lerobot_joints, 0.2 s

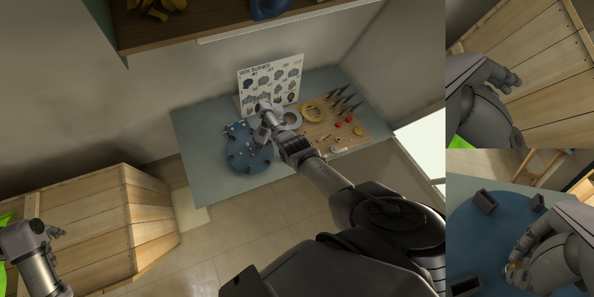R joints 33 20 33 41 -98 -143, 404 -410 65, 0 0 -100, -53 85 0, 5, tips 15 38 124, 22 59 125, 5 56 125, -12 43 56, -28 40 50. L joints 12 37 99 23 -105 0, 410 524 292, -54 21 -81, -84 -13 52, 96, tips 15 12 123, 26 -105 124, 5 -106 125, -16 -106 122, -40 -102 103. Torso joints 786. Base. Camera 208 -29 943, 31 -19 -93, -53 -85 0
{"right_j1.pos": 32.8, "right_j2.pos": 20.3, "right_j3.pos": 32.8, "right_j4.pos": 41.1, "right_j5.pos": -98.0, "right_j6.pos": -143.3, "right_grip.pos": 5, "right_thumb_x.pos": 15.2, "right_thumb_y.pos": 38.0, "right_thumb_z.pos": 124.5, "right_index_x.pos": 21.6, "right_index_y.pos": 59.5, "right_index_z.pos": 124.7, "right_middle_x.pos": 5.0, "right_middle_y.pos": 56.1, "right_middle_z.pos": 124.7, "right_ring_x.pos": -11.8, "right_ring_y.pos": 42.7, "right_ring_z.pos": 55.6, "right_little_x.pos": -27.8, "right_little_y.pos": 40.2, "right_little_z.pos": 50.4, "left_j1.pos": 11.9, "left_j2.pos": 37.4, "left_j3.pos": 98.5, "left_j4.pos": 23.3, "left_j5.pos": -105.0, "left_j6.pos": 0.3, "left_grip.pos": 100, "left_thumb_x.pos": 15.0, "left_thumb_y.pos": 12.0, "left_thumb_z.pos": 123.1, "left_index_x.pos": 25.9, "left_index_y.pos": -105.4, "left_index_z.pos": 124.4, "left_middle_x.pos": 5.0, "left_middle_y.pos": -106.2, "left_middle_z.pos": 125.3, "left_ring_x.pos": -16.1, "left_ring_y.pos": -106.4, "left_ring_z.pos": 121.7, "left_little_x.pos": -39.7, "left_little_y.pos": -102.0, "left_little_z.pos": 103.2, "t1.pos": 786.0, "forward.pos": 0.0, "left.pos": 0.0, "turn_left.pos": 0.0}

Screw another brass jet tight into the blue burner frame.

{"right_j1.pos": 27.8, "right_j2.pos": 22.5, "right_j3.pos": 40.7, "right_j4.pos": 48.8, "right_j5.pos": -96.6, "right_j6.pos": -132.5, "right_grip.pos": 0, "right_thumb_x.pos": 16.2, "right_thumb_y.pos": 49.0, "right_thumb_z.pos": 121.5, "right_index_x.pos": 21.6, "right_index_y.pos": 52.5, "right_index_z.pos": 122.7, "right_middle_x.pos": 5.0, "right_middle_y.pos": 51.5, "right_middle_z.pos": 122.9, "right_ring_x.pos": -11.6, "right_ring_y.pos": 42.5, "right_ring_z.pos": 55.9, "right_little_x.pos": -27.3, "right_little_y.pos": 39.5, "right_little_z.pos": 51.1, "left_j1.pos": 11.8, "left_j2.pos": 37.5, "left_j3.pos": 98.6, "left_j4.pos": 23.4, "left_j5.pos": -105.0, "left_j6.pos": 0.3, "left_grip.pos": 100, "left_thumb_x.pos": 15.0, "left_thumb_y.pos": 12.0, "left_thumb_z.pos": 123.1, "left_index_x.pos": 25.9, "left_index_y.pos": -105.4, "left_index_z.pos": 124.4, "left_middle_x.pos": 5.0, "left_middle_y.pos": -106.2, "left_middle_z.pos": 125.3, "left_ring_x.pos": -16.1, "left_ring_y.pos": -106.4, "left_ring_z.pos": 121.7, "left_little_x.pos": -39.7, "left_little_y.pos": -102.0, "left_little_z.pos": 103.2, "t1.pos": 785.8, "forward.pos": 0.0, "left.pos": 0.0, "turn_left.pos": 0.0}
